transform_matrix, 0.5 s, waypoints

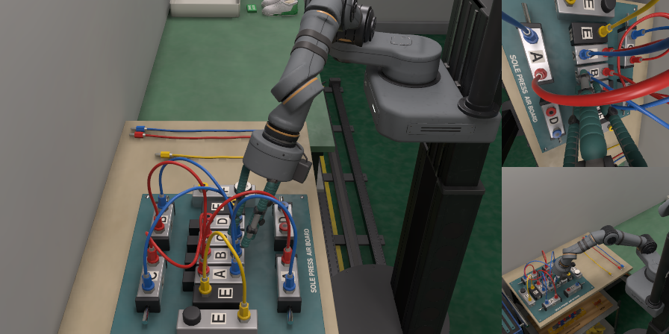R 462 485 87, 31 26 -92, 70 60 40, 31. Base. Camera 450 1322 853, 0 -81 -59, -100 -1 1
matrix: -0.648 0.695 0.311 0.462 0.761 0.596 0.256 0.485 -0.007 0.403 -0.915 0.087; gripper: 0.031
base: 0.000 0.000 0.000

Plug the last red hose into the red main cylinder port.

matrix: -0.550 0.818 0.168 0.424 0.835 0.541 0.099 0.396 -0.009 0.195 -0.981 0.107
